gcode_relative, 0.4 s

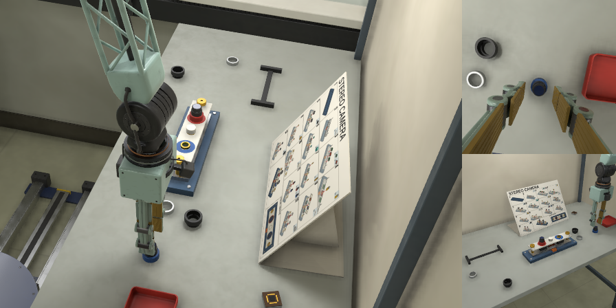R 642 -53 879, 0 1 -100, 0 -100 -1, 54. Base. Camera 889 -829 1851, -9 74 -67, 98 19 8

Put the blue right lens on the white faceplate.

G91 G1 X0.1 Y0.1 Z-15.9
